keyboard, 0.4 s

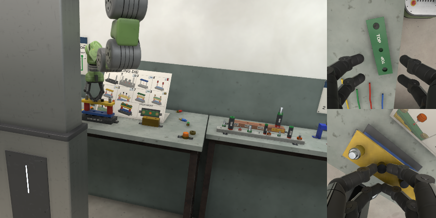R -340 375 1315, 0 100 0, 90 0 43, 11, tips 19 -12 146, 18 14 146, -18 5 145, -18 -6 145. L -619 373 1321, 0 100 0, -22 0 -97, 56, tips 18 36 146, 18 -36 146, -18 -36 146, -18 36 146. Base. Camera 499, 2 30 96, 100 -7 0

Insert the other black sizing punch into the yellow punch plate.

R> z11 thumb 0 -18 3 index 0 20 6
